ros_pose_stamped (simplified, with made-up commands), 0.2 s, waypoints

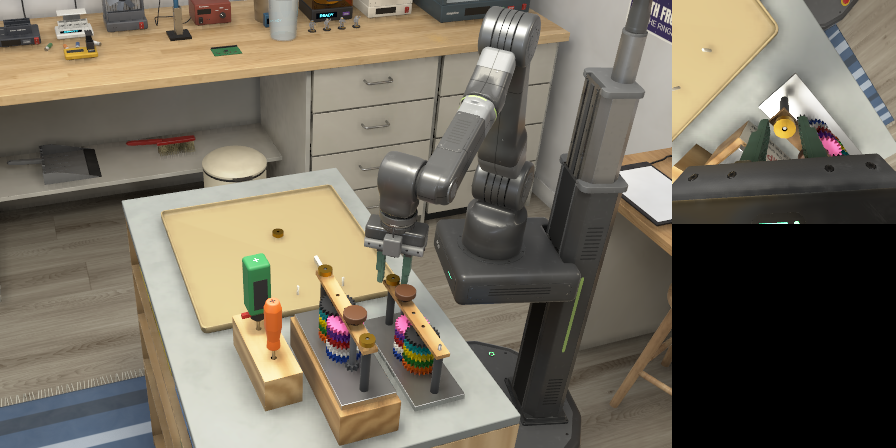R 365 365 127, 0 0 -100, -92 38 0, 35. Base. Camera 656 1629 1084, -12 -83 -55, -99 12 3
pose: {position: {x: 0.3649, y: 0.3650, z: 0.1273}, orientation: {x: -0.555, y: 0.832, z: 0.000, w: 0.002}}
gripper: {position: 0.0350}
base: {forward: 0.0000, left: 0.0000, turn_left: 0.000}

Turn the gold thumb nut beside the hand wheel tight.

pose: {position: {x: 0.3647, y: 0.3650, z: 0.1273}, orientation: {x: -0.630, y: 0.777, z: 0.000, w: 0.002}}
base: {forward: 0.0000, left: 0.0001, turn_left: 0.000}
